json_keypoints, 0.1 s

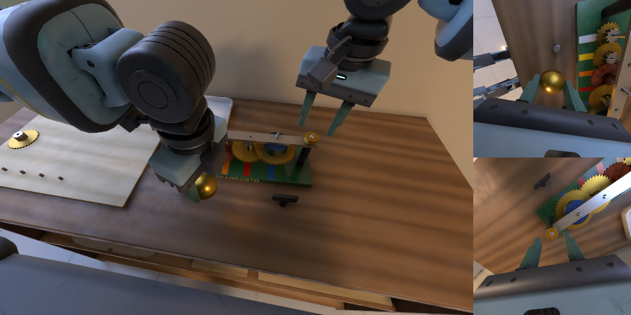R 513 -94 947, 1 0 -100, 34 94 0, 44. L 382 100 890, 0 -1 -100, 94 -34 0, 46. Base. Head 9 52. Camera 220 12 1195, 60 10 -79, 16 -99 0
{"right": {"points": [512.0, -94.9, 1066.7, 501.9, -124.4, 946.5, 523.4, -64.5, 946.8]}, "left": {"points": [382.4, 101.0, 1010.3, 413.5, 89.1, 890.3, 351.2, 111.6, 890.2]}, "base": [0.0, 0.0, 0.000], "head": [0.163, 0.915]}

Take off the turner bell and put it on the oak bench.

{"right": {"points": [512.0, -94.9, 1066.6, 501.9, -124.5, 946.5, 523.4, -64.6, 946.8]}, "left": {"points": [374.7, 102.2, 964.3, 399.0, 92.5, 844.3, 349.5, 110.3, 844.4]}, "base": [0.0, 0.2, 0.000], "head": [0.161, 0.915]}
